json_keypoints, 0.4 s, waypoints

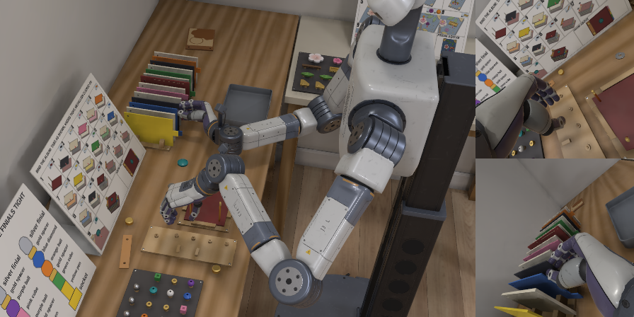R 613 -233 91, 98 -11 -14, -10 -99 2, 7, tips 15 36 124, 21 58 125, 4 59 125, -12 59 122, -28 60 109. L 498 201 95, 0 0 -100, -100 0 0, 31, tips 15 -24 125, 21 -70 126, 4 -70 126, -12 -70 122, -28 -72 110. Base. Camera 230 1342 1325, 9 -75 -66, -98 -17 6
{"right": {"points": [494.6, -220.0, 107.5, 614.2, -219.1, 90.8, 611.4, -246.3, 91.2], "thumb": [15.0, 35.9, 124.1], "index": [21.0, 57.9, 124.9], "middle": [4.1, 58.6, 125.0], "ring": [-12.5, 58.9, 121.9], "little": [-27.8, 60.2, 109.4]}, "left": {"points": [498.2, 201.2, 215.1, 472.5, 201.2, 95.1, 523.5, 201.3, 95.0], "thumb": [14.7, -23.9, 124.6], "index": [21.0, -70.0, 125.6], "middle": [4.2, -69.9, 125.8], "ring": [-12.4, -70.4, 121.6], "little": [-27.6, -72.4, 109.6]}, "base": [0.0, 0.0, 0.000]}

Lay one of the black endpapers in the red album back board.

{"right": {"points": [496.6, -219.6, 107.5, 615.8, -222.4, 90.8, 613.7, -242.3, 91.2], "thumb": [16.4, 50.5, 119.6], "index": [21.0, 51.6, 123.0], "middle": [4.1, 54.8, 124.0], "ring": [-12.5, 53.4, 121.9], "little": [-27.8, 54.5, 109.4]}, "left": {"points": [497.4, 201.9, 215.2, 472.3, 201.8, 95.2, 522.3, 201.9, 95.2], "thumb": [14.7, -23.7, 124.6], "index": [20.9, -69.4, 125.7], "middle": [4.2, -69.8, 125.9], "ring": [-12.4, -70.4, 121.7], "little": [-27.5, -72.2, 109.6]}, "base": [0.0, -0.7, -0.001]}
